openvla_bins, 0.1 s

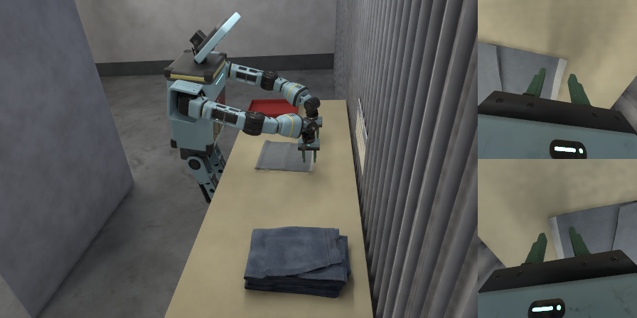R 379 5 1880, 14 84 53, -97 0 26, 44. L 440 -135 2089, 13 83 54, 96 3 -28, 44. Base. Camera 1127, -10 -84 -54

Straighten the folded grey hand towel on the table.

128 129 128 128 128 128 102 128 129 128 128 128 128 103 128 128 128
